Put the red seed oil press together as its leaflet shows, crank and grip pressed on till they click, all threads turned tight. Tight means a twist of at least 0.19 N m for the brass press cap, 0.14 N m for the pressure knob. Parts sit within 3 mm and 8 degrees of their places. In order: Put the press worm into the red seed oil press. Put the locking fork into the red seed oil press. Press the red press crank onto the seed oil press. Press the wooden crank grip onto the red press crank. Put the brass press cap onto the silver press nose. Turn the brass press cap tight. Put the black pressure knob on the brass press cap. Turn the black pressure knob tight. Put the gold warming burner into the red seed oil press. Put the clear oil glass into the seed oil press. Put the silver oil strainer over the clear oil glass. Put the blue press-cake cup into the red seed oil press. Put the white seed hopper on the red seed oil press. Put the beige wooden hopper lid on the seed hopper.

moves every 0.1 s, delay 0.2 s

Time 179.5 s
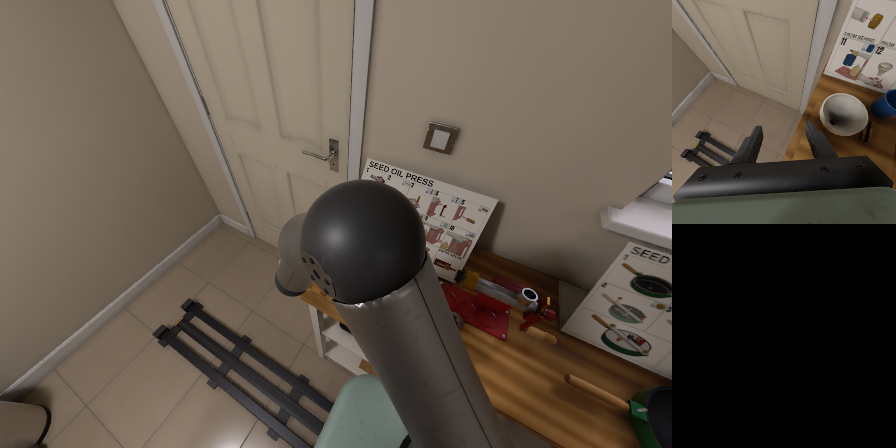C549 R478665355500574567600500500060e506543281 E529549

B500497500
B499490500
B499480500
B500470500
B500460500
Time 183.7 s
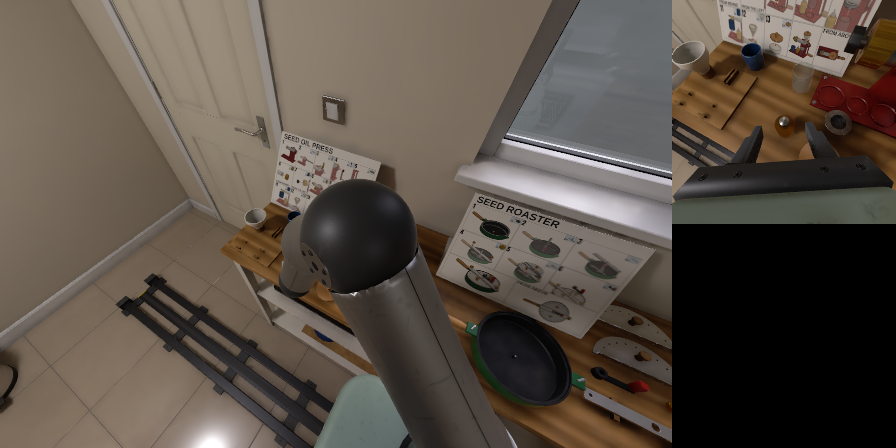C549 R479669356500574567600500500060e506545284 E529549

R500526510
R501528511500499500500
R500526511
R500521509
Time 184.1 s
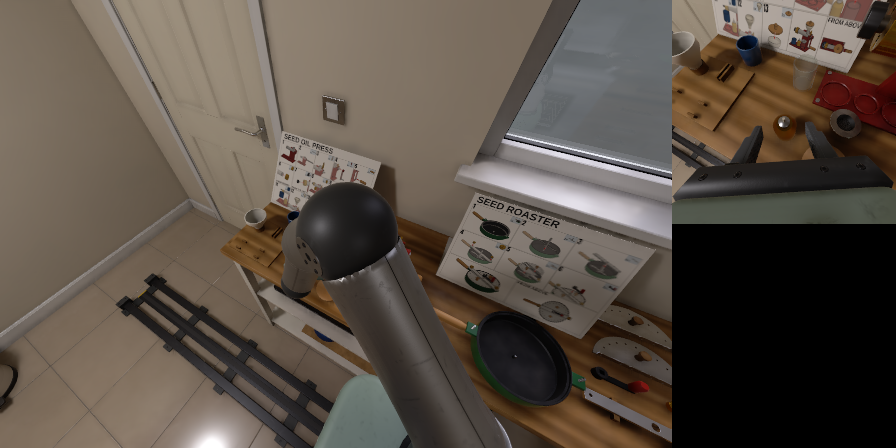C549 R479679360500574567600500501060e503553292 E529549

R500514508
R500509506
R500504504
hold
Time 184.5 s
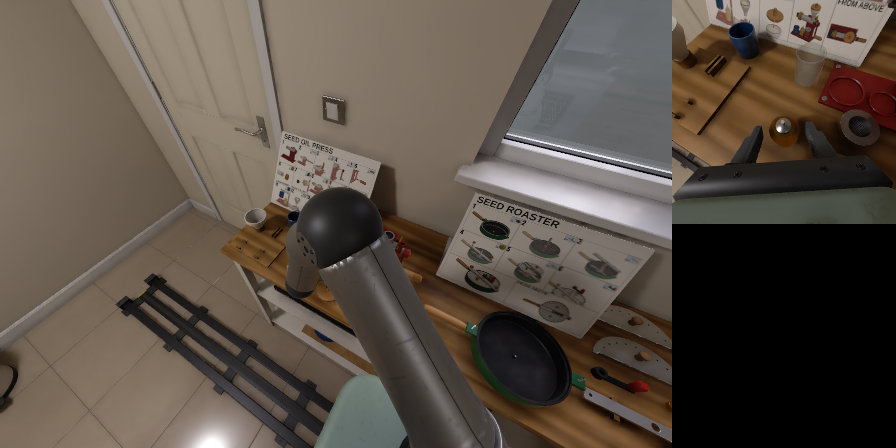C549 R479686364500574567600500501060e502559297 E529549

hold
R500500500500500500460
R500500500500500500460
R500500500500500500460
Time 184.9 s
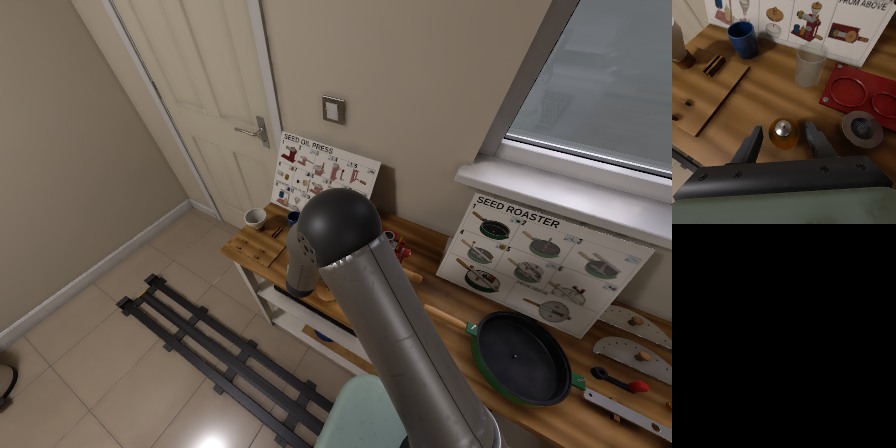C549 R479686364499574567600500501046e502560298 E529549

R500500500500500500490
R500500500500500500490
R500500500500500500490
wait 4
R501488499
R505476499500502500500
R517468498500506500500
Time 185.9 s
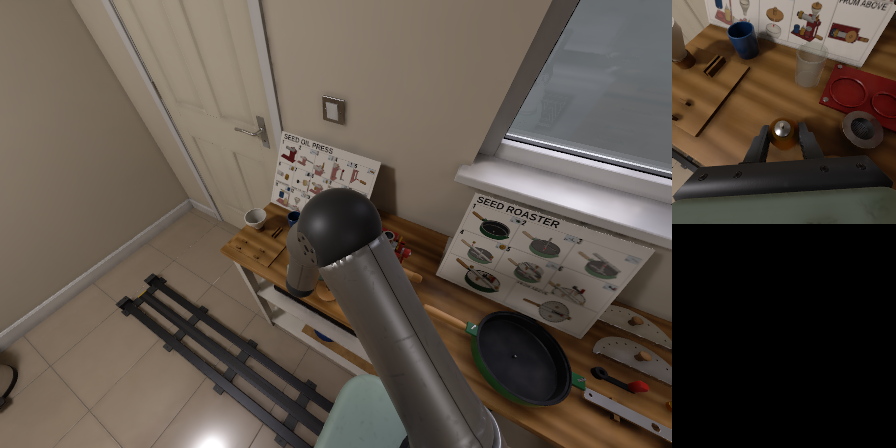C549 R479685364499574567600500501038e503558296 E529549

R531468497500510500500e510474478
R543476495500513500500
R549488494500515500500
R551503495500515499500
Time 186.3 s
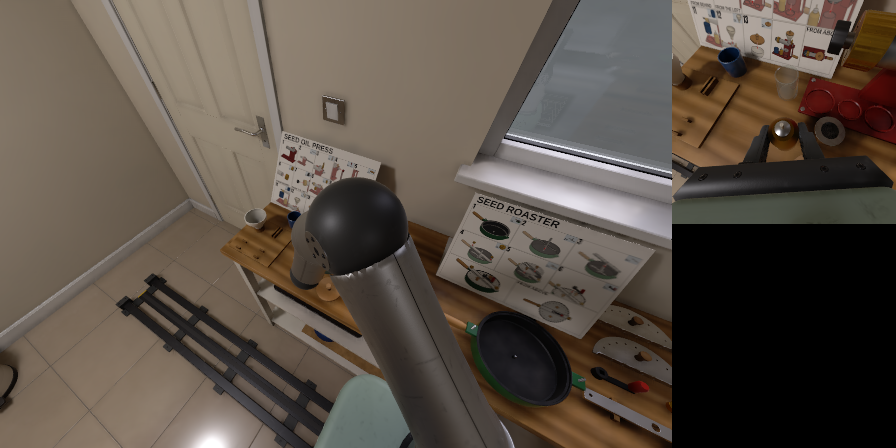C549 R492672363508574566599500488038e508548289 E529549

R549514496500514499500
R539518501500511500500
R529516507500508500500
R519511512
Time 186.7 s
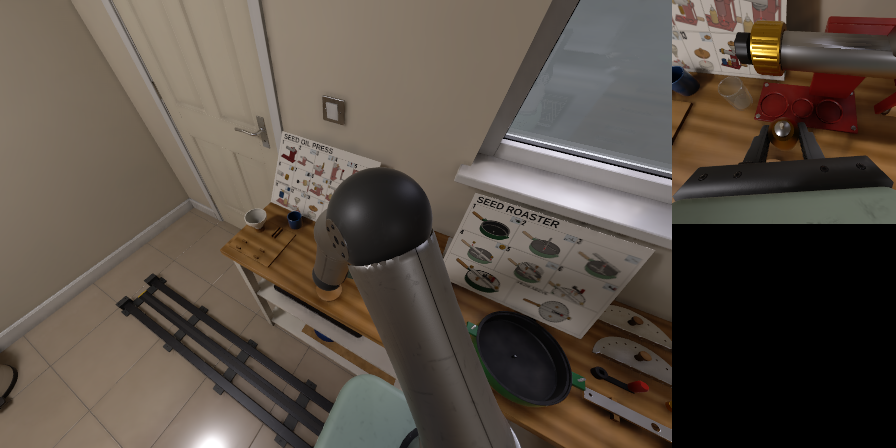C549 R512676362522574563595500468038e512549293 E529549

R512507516
R510504516
R508502514
R505502508
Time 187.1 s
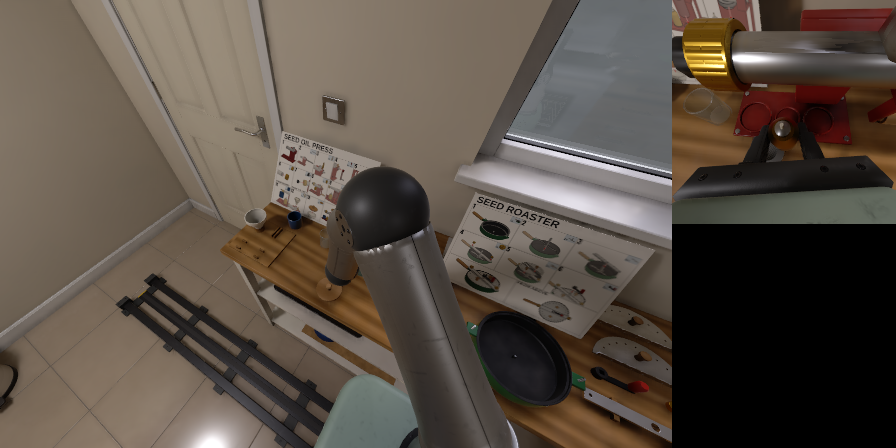C549 R519680368524574562593499464038e514552298 E529549

hold
hold
hold
hold
R504500506
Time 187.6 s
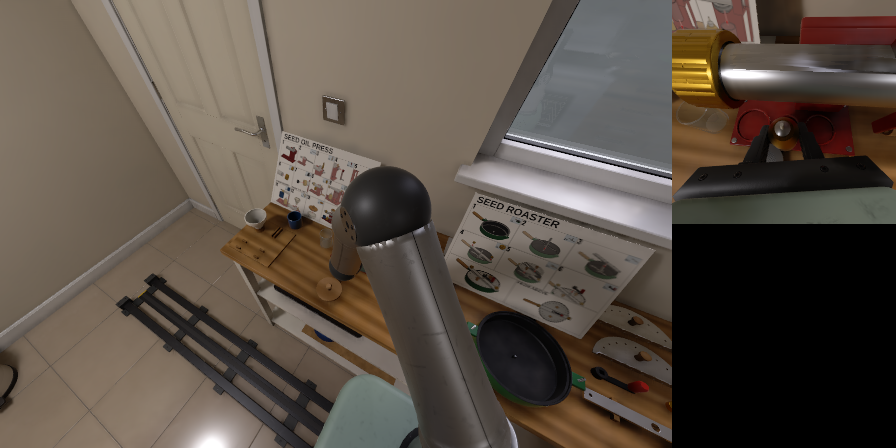C549 R520681370524574563594500465038e515553300 E529549

R507502513e500505505
R508506513
R504508508
R502508503
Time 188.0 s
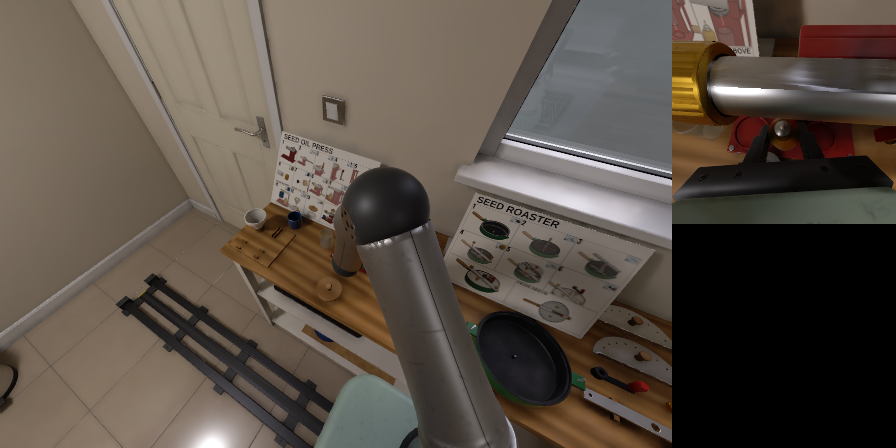C549 R523682374524574562593499465038e515555302 E529549

R500506501
R500504500
hold
hold
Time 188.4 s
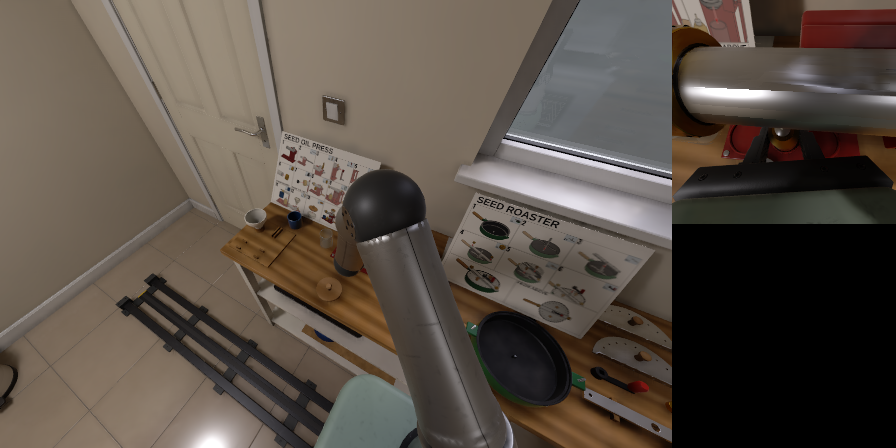C549 R523685375524574563594500465038e515558304 E529549

R500501500500500500519
hold
hold
hold
hold
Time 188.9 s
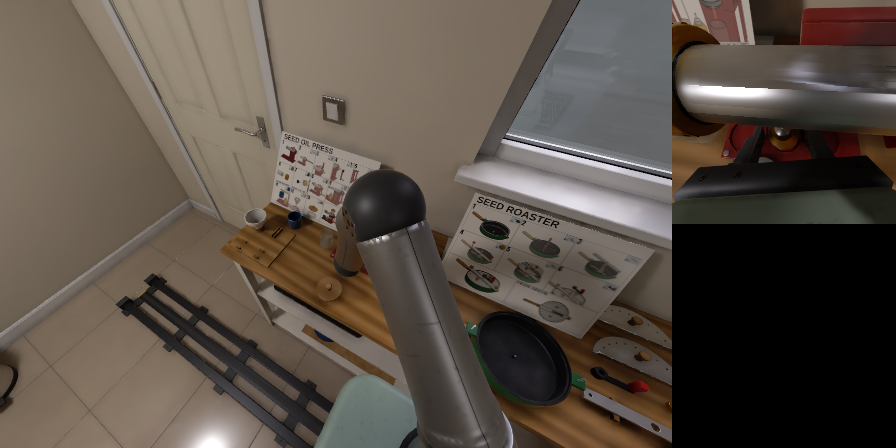C549 R523685375524574563594500465057e515558304 E529549

hold
R498491493
R493483485500500500503
R483481480502497499500
R474483479505494498505
R462486482508490498500
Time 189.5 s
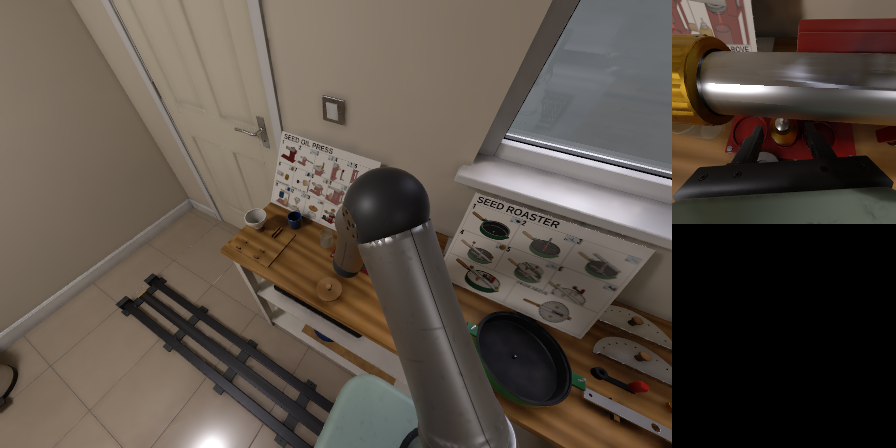C549 R521680371524574563594500465060e515552299 E529549

R453489489511487497500
R452490506512486497500e480507495
R458489524512486498500e485511501
R472489537511487499500
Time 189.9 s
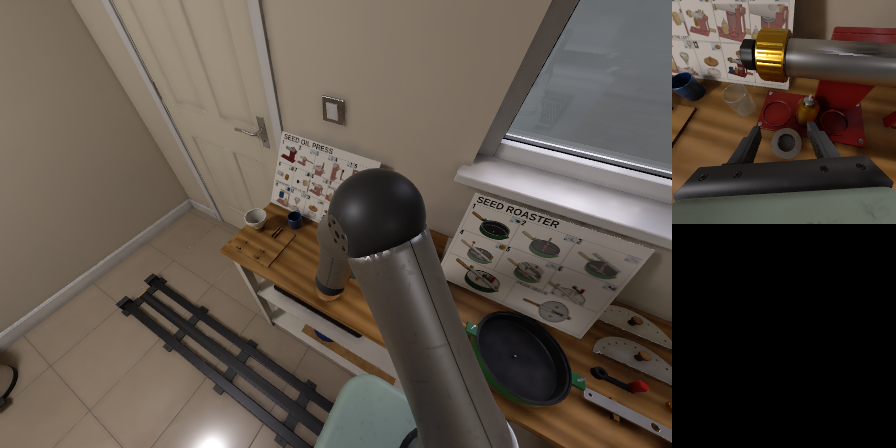C549 R503674365515564576598500481065e508552294 E529549

R486493541510489499503
R495501533506493500500
R499508520503497500500
R500506509501499500500
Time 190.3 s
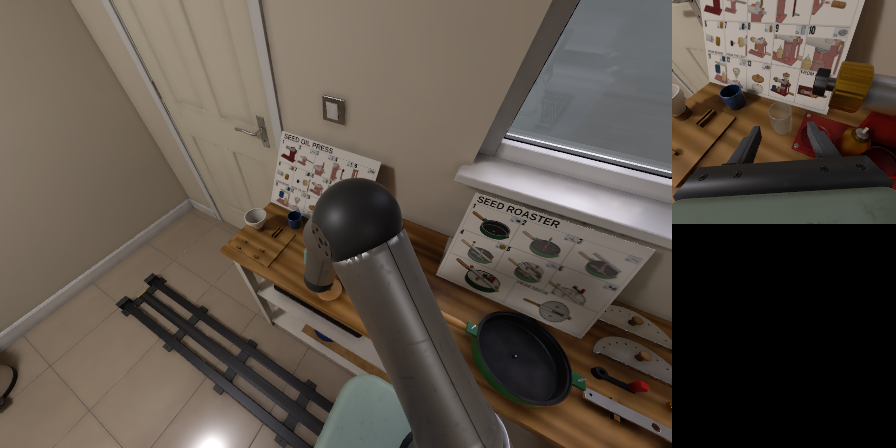C549 R492670380502551586600499499068e507557299 E529549

R500502503
hold
R501500500
hold
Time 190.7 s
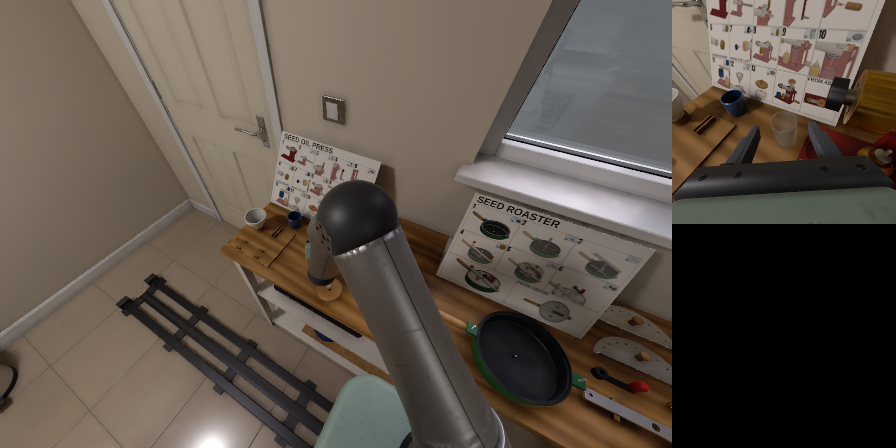C549 R492672384500550587600499500068e507559301 E529549

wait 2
R500509506
R500517513
R500520517500499500500
R500518516
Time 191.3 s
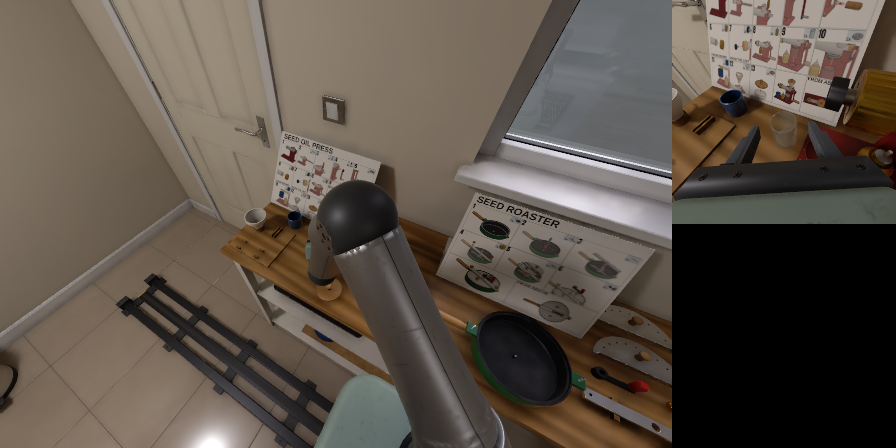C549 R492675385500550587600499500068e507563304 E529549

R500513513
R499507510
R500502505
hold
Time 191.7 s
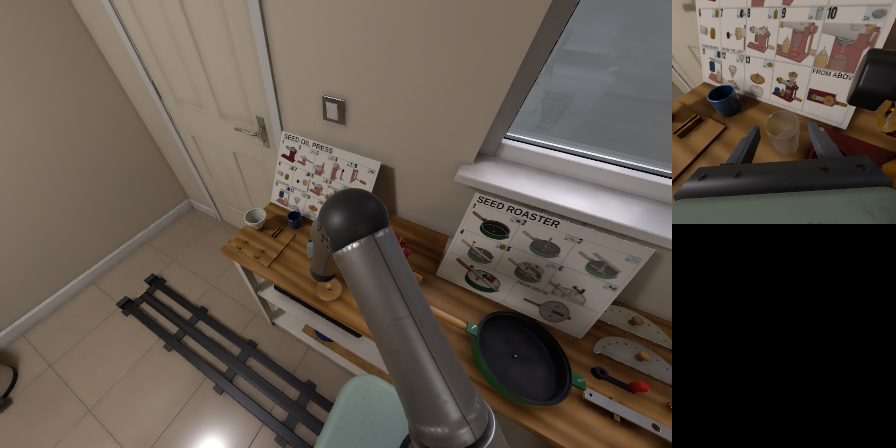C549 R492682392499550587600499501068e507569308 E529549

hold
R500500500500500501460
R500500500500500501460
R500500500500500500460
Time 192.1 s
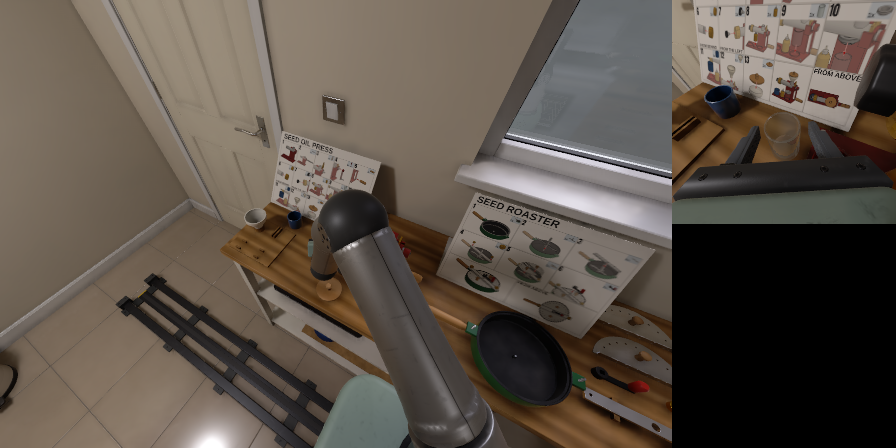C549 R492682393499550587600500501068e507570309 E529549

R500500500500500500490
R500500500500500500490
R500500500500500500490
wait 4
R500489499
R501477494500501500500
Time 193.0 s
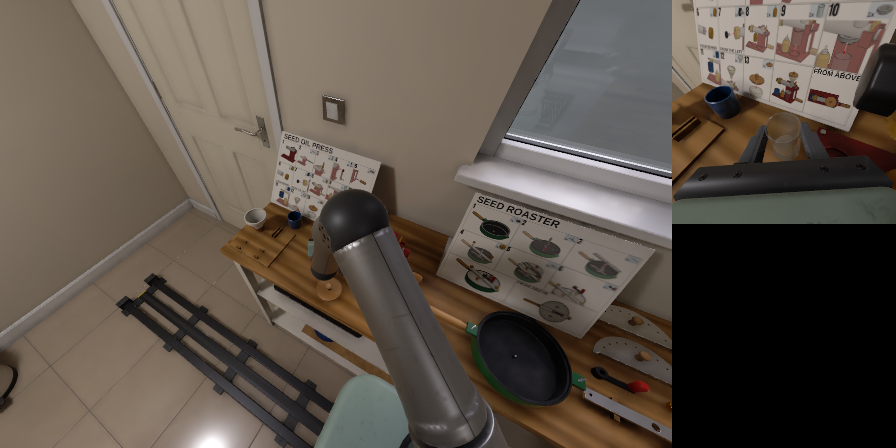C549 R492682393499550587600500501046e507570309 E529549

R504473480500503500500
R506476465500504500500
R509480456500505500500e495473474
R513483453500507499500
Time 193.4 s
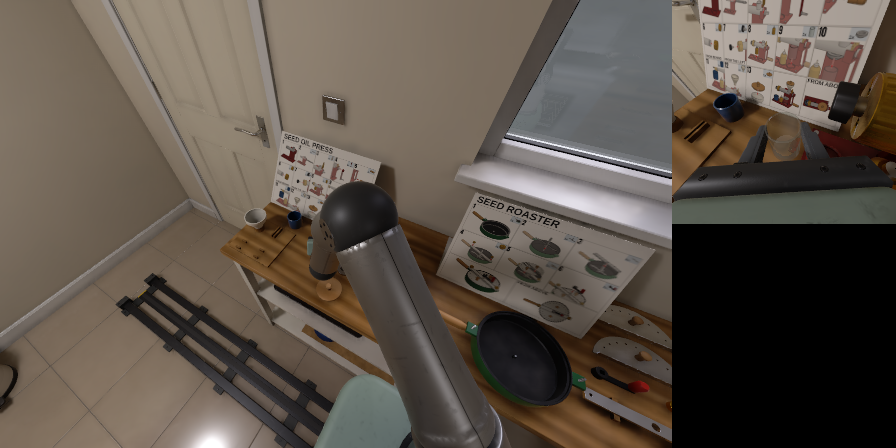C549 R494672384502550587600500498046e508559301 E529549

R519488454500507499500
R526494456500507500500
R534500461500507500500
R539505467500507500500
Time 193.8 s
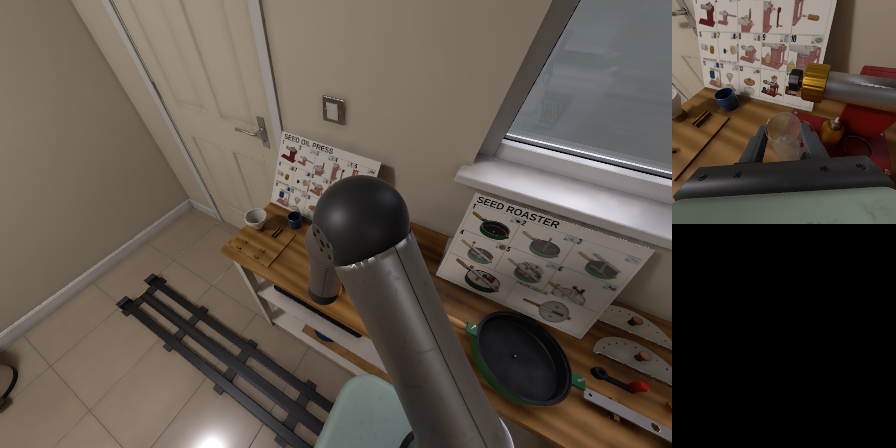C549 R502666364510550586599500488046e508550292 E529549

R544511478501507500500
R545516488501506499500
R538516499500505499500
R530513507
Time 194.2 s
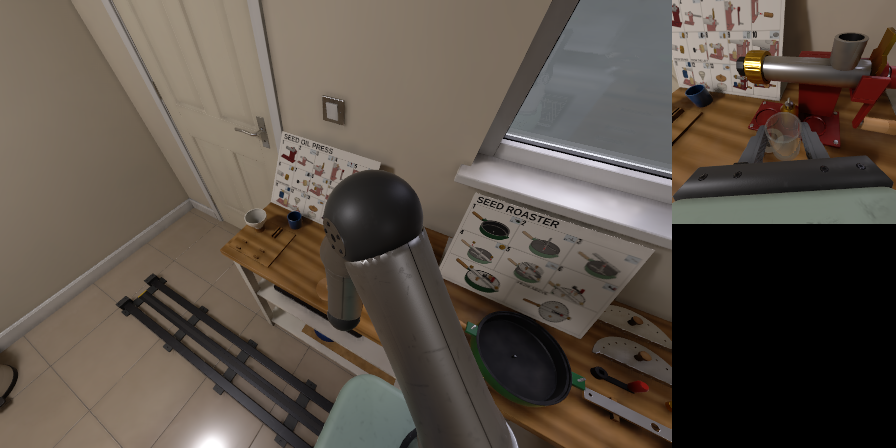C549 R520671354519549585598500479046e511552296 E529549

R520509513500502500500e507509512
R514506516e505506508
R510504516500500500500e506505507
R508503514e506503506
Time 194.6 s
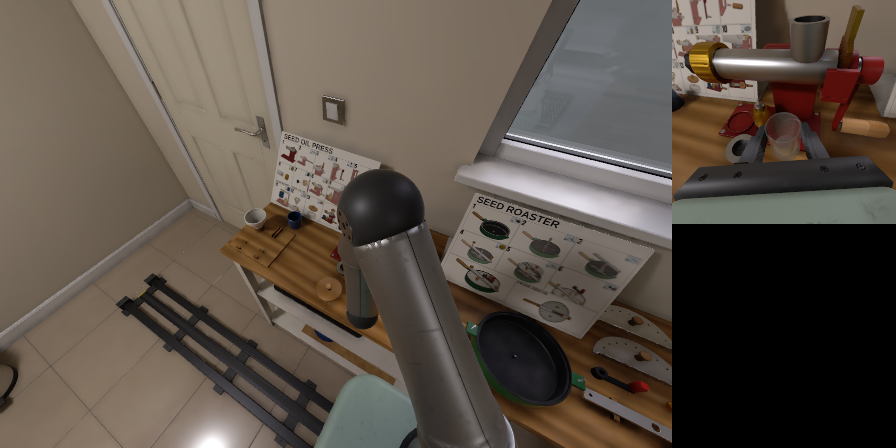C549 R530675359522549584597499475046e514556302 E529549

R505502508
hold
hold
hold
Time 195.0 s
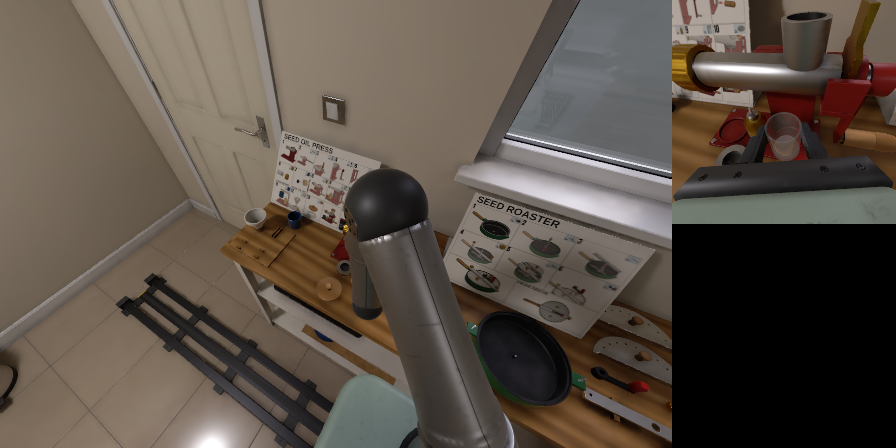C549 R533676363521549584597500476046e516557304 E529549

hold
R504501506
R507503512499500500500
R507506512
R504508508
R503508504
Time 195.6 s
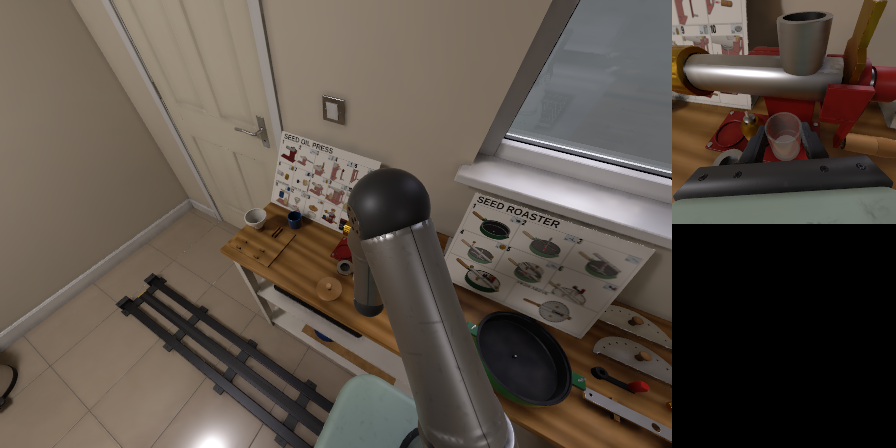C549 R534677366522550584597499475046e518558305 E529549

R501507501
hold
R499501500
hold
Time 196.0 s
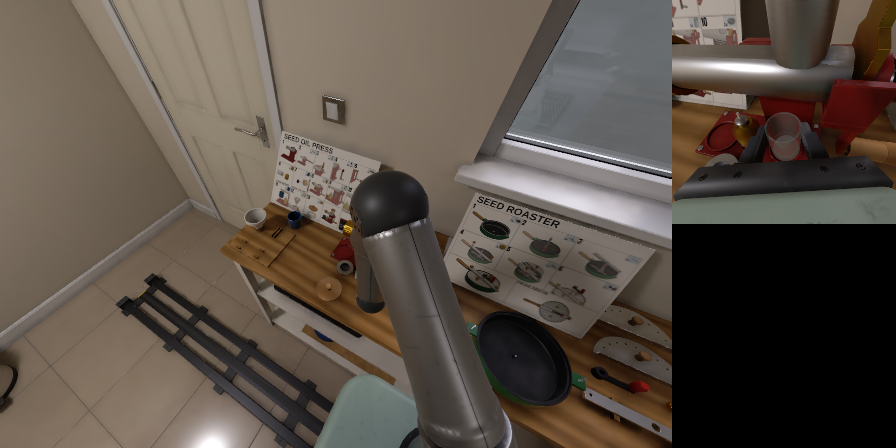C549 R536680367522550584597499475046e518561308 E529549

hold
R500501500500500500510
R500501500500500500507
hold
hold
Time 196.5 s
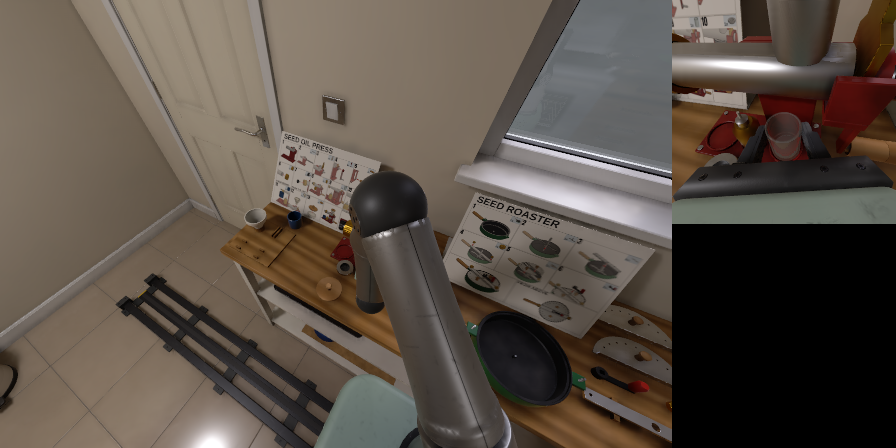C549 R536680367522550584597499475056e518561308 E529549

hold
hold
R498495492
R495491484500500500504
R489489480499500500500
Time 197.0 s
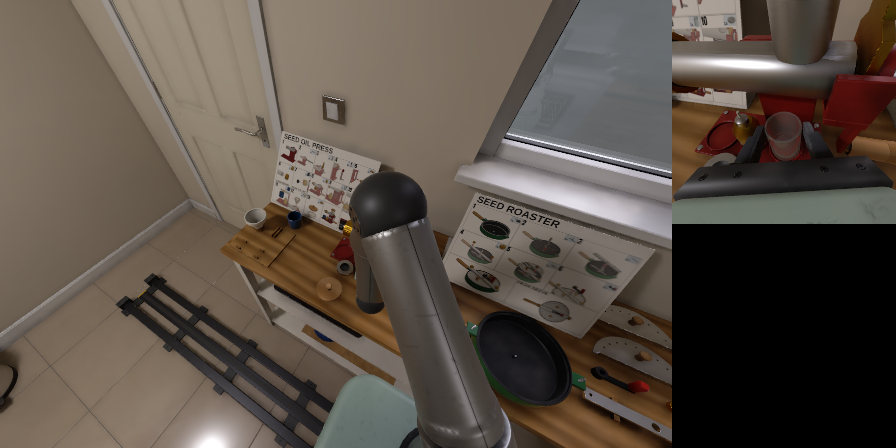C549 R535679366522550584597499475053e518560307 E529549

R482490480498500500509
R470494484498500501500
R460499489497500501503
R455502492496501501500e476496483
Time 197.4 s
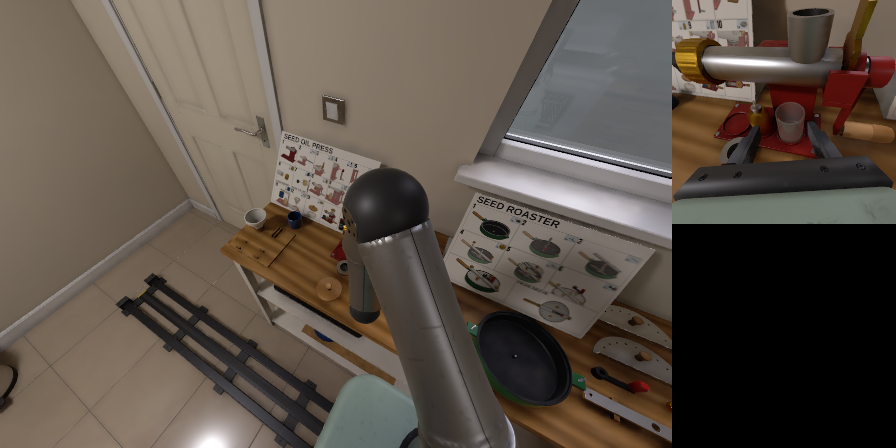C549 R527675358521552583597500476066e514555301 E529549

R456504493496501501500e477499485
R466512495496500501500e482507495
R479519498497500501500
R491519503498500501500
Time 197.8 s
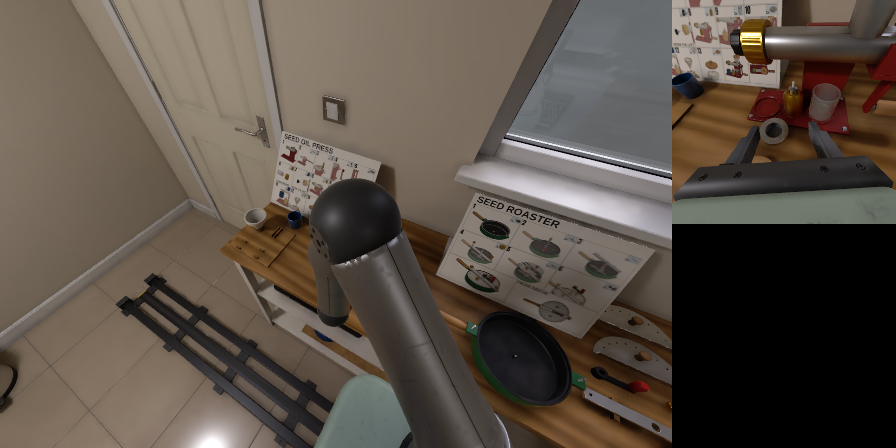C549 R509678355521557579597499475069e505555296 E529549

R499514506
R502507505
hold
R499500500
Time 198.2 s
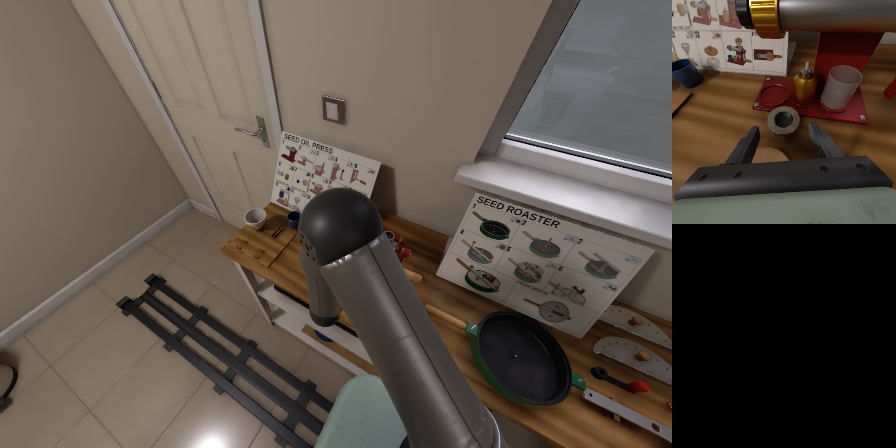C549 R507684356521559578597500475069e502561299 E529549

hold
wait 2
R502505507
R503511514
R504513516
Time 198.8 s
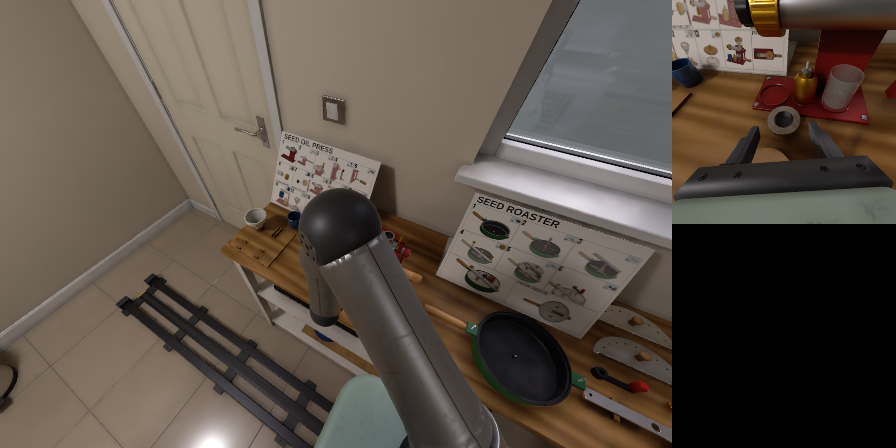C549 R507685357520559579597500475069e502562300 E529549

R504512514
R503509511
R502506508
R501503504
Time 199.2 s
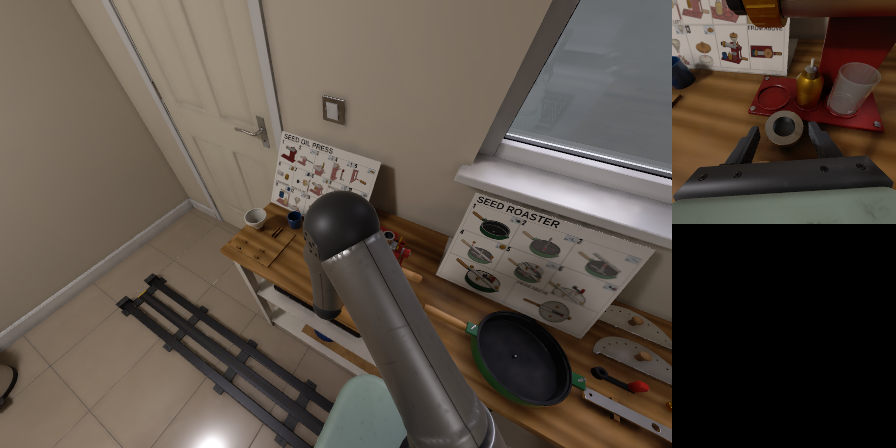C549 R508690363521558578597500475069e503567304 E529549

hold
hold
R500500500500500500460
R500500500500500500460
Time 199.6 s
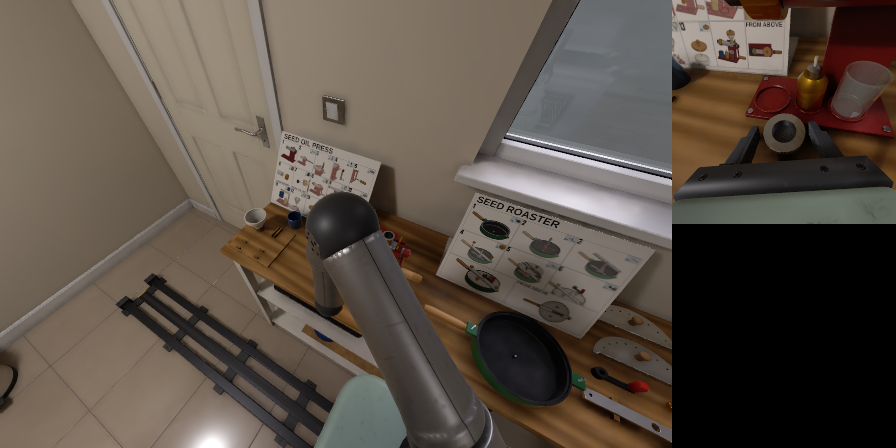C549 R509691365520558578597500475069e503568305 E529549

R500500500500500500460
R500500500500500500490
R500500500500500500490
R500500500500500500490
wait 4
R501488499500501500500
R504474497500504500500
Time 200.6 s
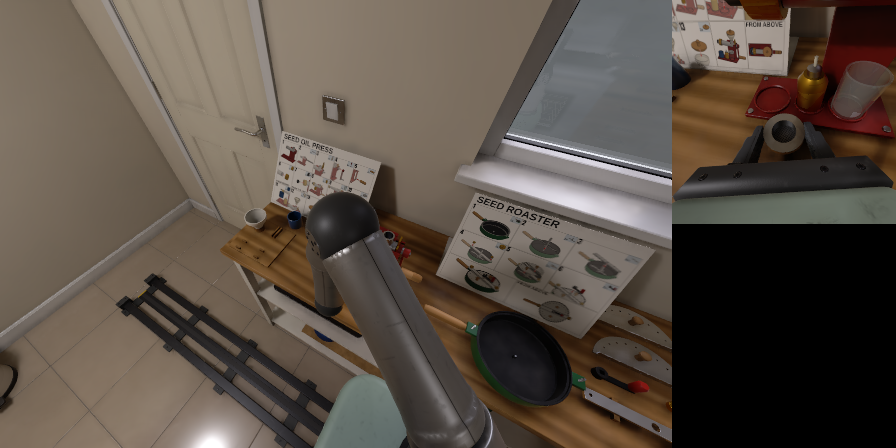C549 R509691365520558578597500475056e503568305 E529549

R515468491500513500500
R526467484500523500500
R531468480500529500500
R532471479500530499500
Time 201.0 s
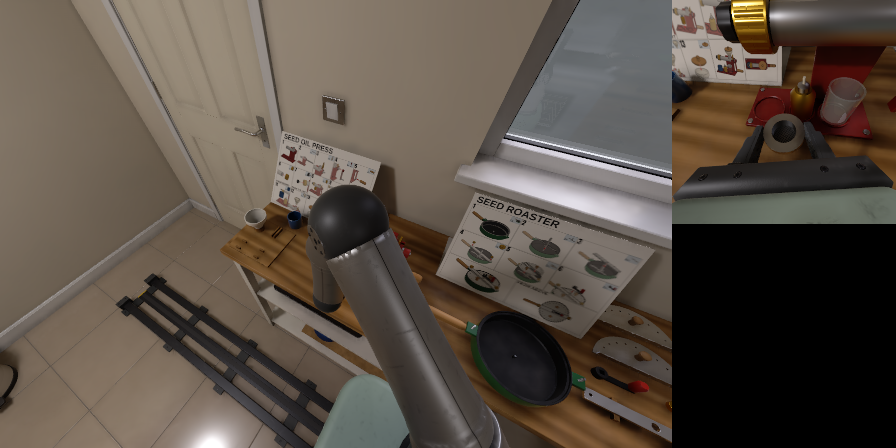C549 R513680362531559575592500462056e505557297 E529549

R530478485500526499500
R525485494500520499500
R519494506500512500500
R514501514
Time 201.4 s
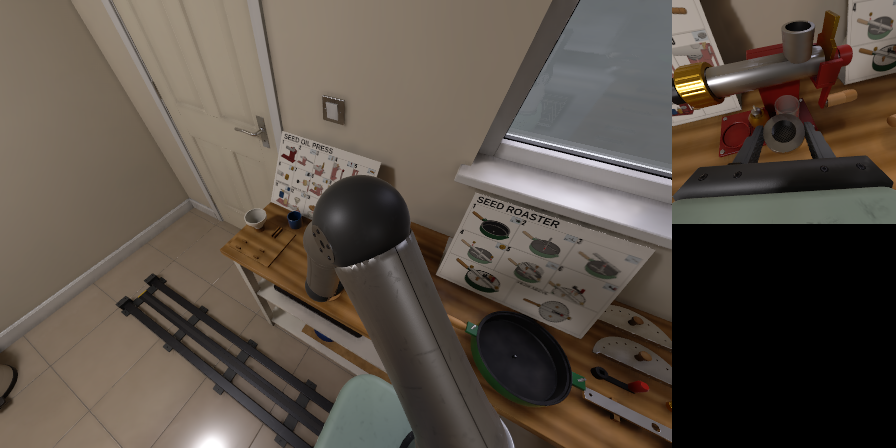C549 R526669355558558557570500429056e509550293 E529549

R511504517
R509504515
R505502509
hold
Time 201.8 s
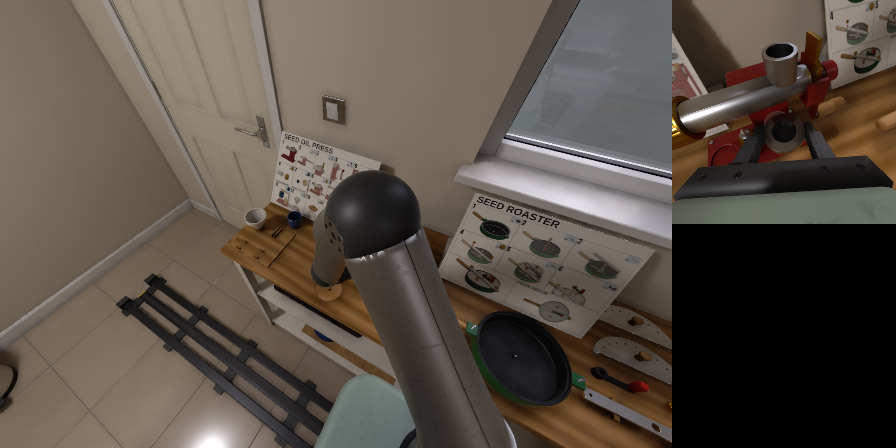C549 R532669361562558553565500424056e511552297 E529549

hold
hold
hold
R504501507
R507504513500499499500
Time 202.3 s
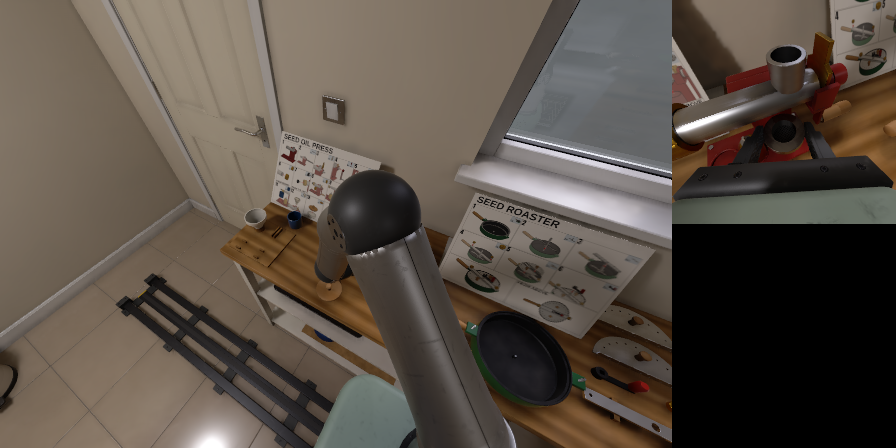C549 R533670362561558553565500424056e511552297 E529549

R507508512
R503511507500499500500
R501510503
R500507501
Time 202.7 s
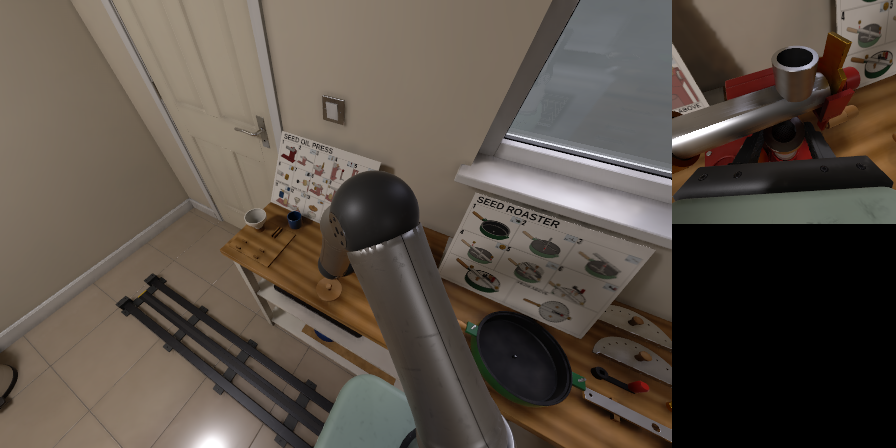C549 R536672366562558553566500425056e511556300 E529549

R500505499
R499504499
hold
hold
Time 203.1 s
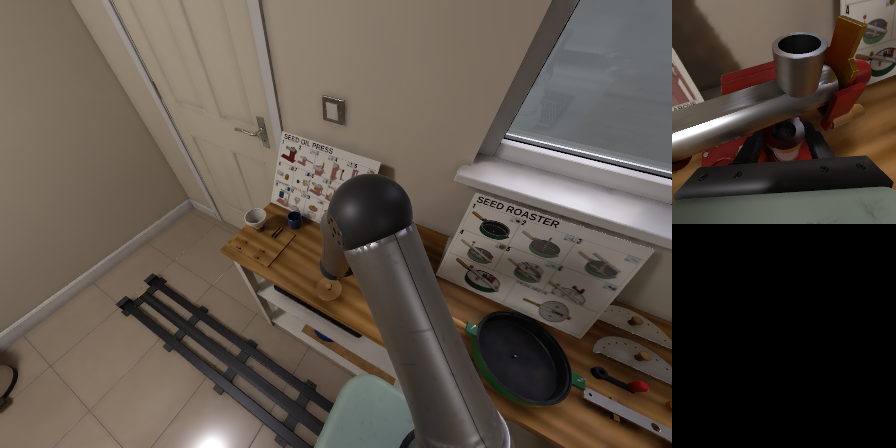C549 R536674367562557554566500425056e511557301 E529549

R500501499500500501514
hold
hold
hold
